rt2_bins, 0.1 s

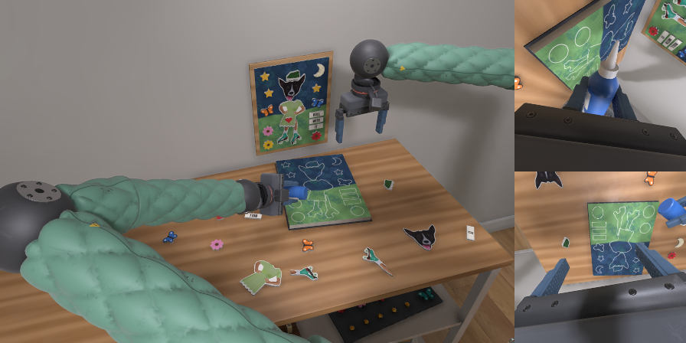R 738 -58 274, 0 0 -100, 0 100 0, 110. L 739 136 119, 38 -78 -50, 54 -25 80, 37. Base. Camera 5 417 835, 76 -19 -63, -29 -96 -7

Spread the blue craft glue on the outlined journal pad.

0 128 128 128 128 128 128 0 125 118 127 122 150 132 180 128 128 128
